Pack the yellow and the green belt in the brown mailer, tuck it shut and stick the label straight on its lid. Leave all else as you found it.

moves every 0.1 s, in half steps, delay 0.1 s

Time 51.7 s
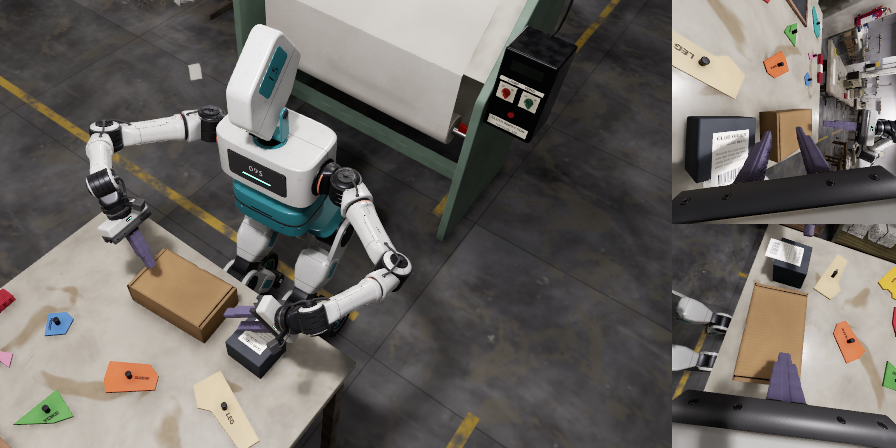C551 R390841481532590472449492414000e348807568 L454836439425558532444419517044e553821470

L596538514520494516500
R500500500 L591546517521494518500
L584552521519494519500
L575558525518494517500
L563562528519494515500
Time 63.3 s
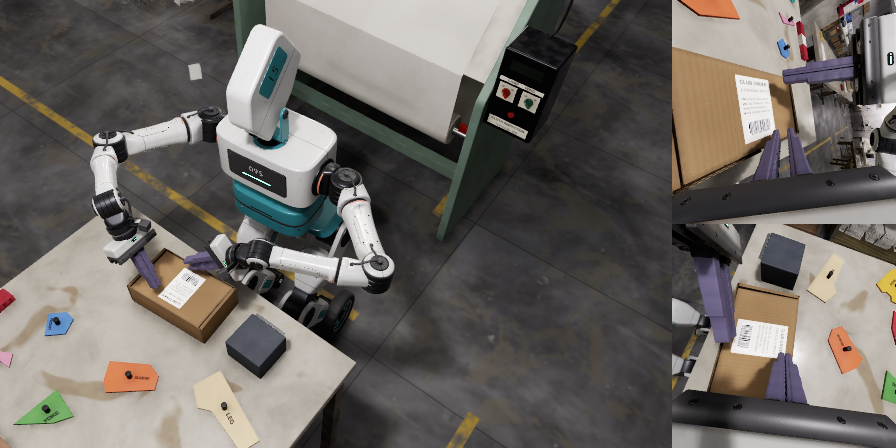C551 R393848472532590471449490415012e352810560 L413850490422557526452419534013e540818465

R448448560500498500540e476474556 L555460463474524498540
R452450558502498499539e481480549 L561462458474524498540
R463464545502500499500e487492534 L562462455475524495526
R475476529 L562462455475524495500
R487490514 L562464455476522497500
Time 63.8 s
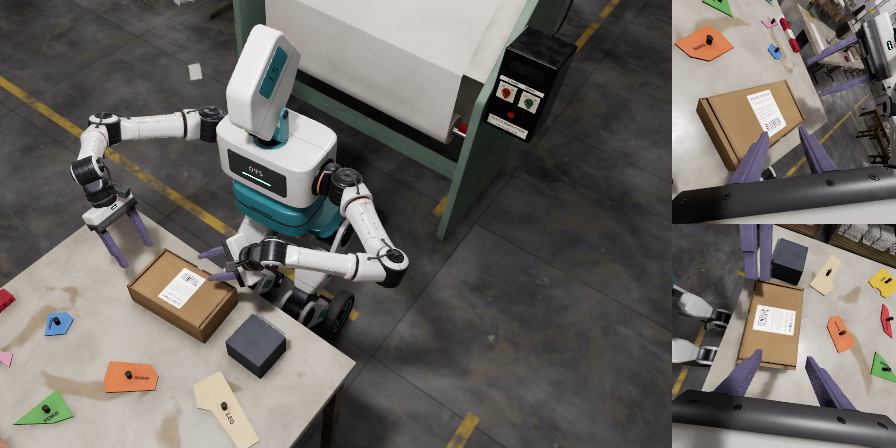C551 R381835486532590470449490414080e346805573 L429839480430566528461432562065e548815468

R496496505 L559466457476520497500
R500500500 L544474467480518497500
L529484478487512498500
L514494488
hold
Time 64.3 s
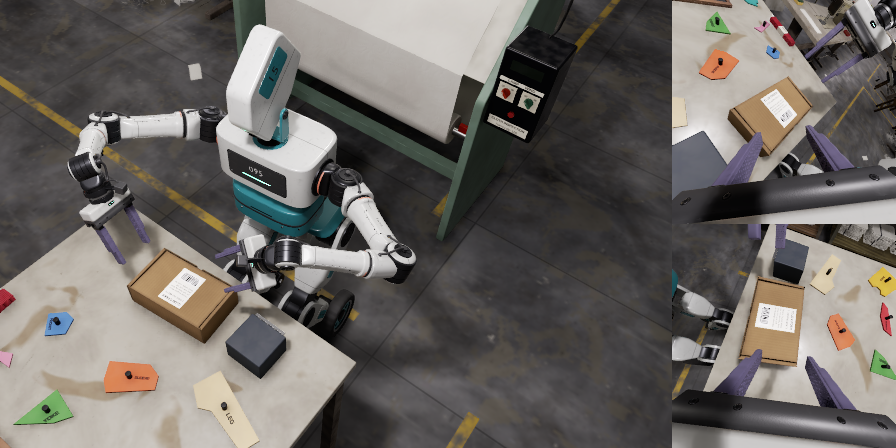C551 R380834487532590471449490414080e346804574 L441832471435572526471445578079e552813470

L500500500500500500500
hold
hold
hold
hold
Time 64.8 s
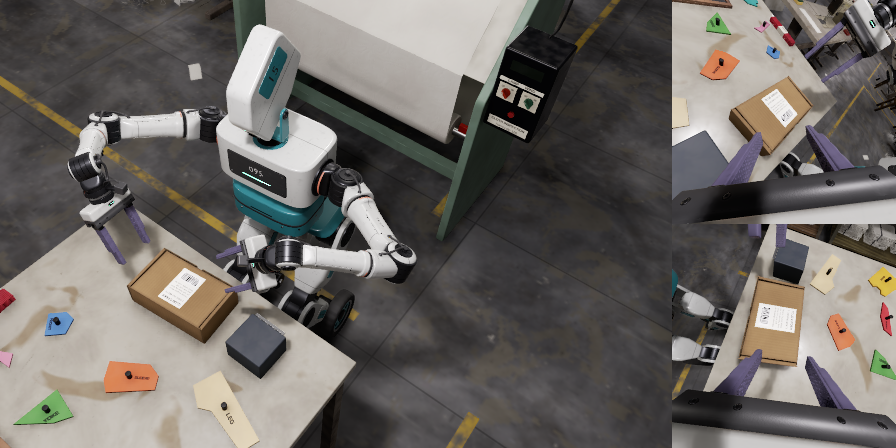C551 R380834487532590471449491414080e346804574 L442832471435572526471445579079e552813470

hold
hold
hold
hold
hold
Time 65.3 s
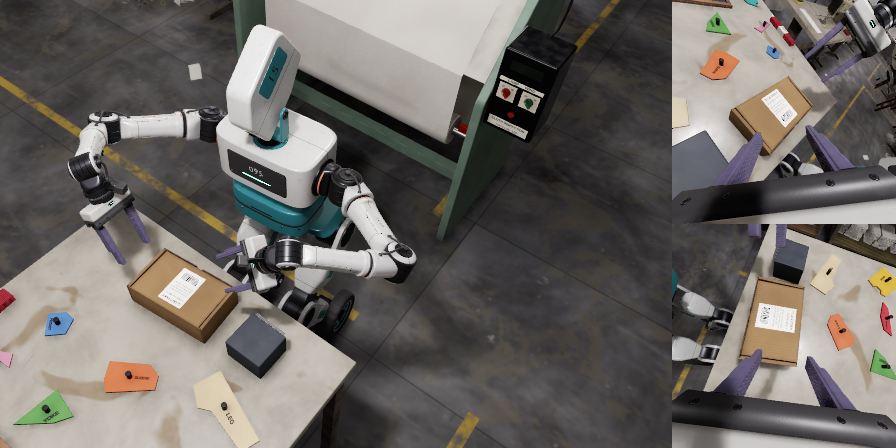C551 R380834487532590471449491414080e346804574 L442832471435572526471445578079e552813470

done
